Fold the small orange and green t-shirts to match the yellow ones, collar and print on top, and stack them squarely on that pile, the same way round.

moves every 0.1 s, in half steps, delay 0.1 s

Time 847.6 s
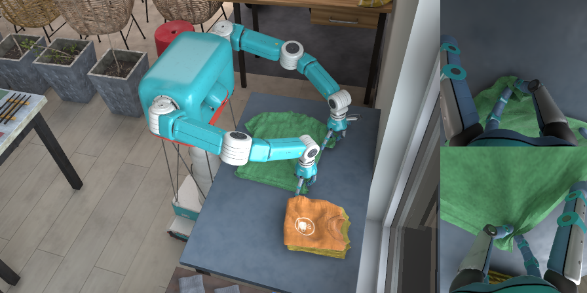C548 R543838496500600500585500448004t500490623i596500608m500508624r407500611e481755476 L586838556502600499569498427006t500507624i596500608m500488622r404500608e543768612

Rm500492501 Lt500494499m500504500
Rt500503499m500491499 Lt500494499m500499500
Rt500517492i498500501m500480484r499500499 Lt500485491i498500502m500518490r501500501
Rt500528482i496500503m500467465r501500501 Lt500475480i496500503m500532475r504500503
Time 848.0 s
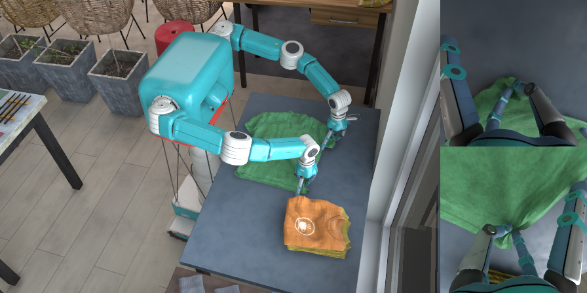C548 R544838496501600499585499448002t500488624i596500609m500503626r407500611e481754476 L586838556502600499569498427002t500504625i596500608m500489623r404500608e543767612

Rt500534472i495500504m500460449r503500503 Lt500469470i495500504m500540461r506500505
Ri495500504m500459451r505500504 Li495500504
Rt500530474i495500504r505500504 Li495500504r505500504
Ri495500504m500458452r505500503 Li495500504r505500504
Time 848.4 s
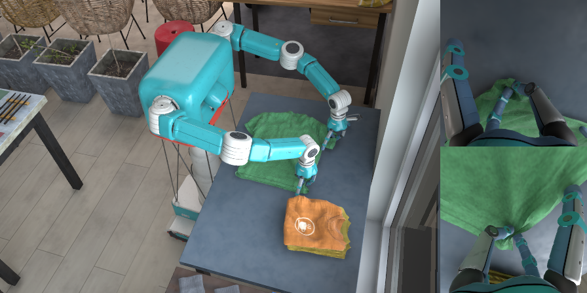C548 R544838496501600500585499448000t500492623i591500613m500505625r411500614e481754476 L586839556502600499569498427000t500503623i591500613m500490622r409500613e543768612

Ri494500504 Lt500470472i494500504r506500504
Ri494500504r502500501 Li494500504r506500504
Ri494500504r505500503 Li494500503
Ri494500503r506500503 Li494500503r505500503
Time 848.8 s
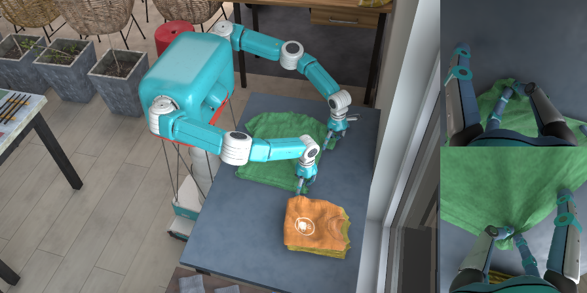C548 R544838496501600500585499448000t500492623i585500617m500505625r415500617e481754476 L586839556502600499569498427000t500503623i585500617m500490622r415500617e543768612

Ri495500503 Li494500503
Rr504500502
Ri496500502r504500502 Li496500502r502500501
Ri498500501 Li496500502r502500501
R496502499r503500501 L498498501
R496496499500500500500i498500500 L499490503r502500501
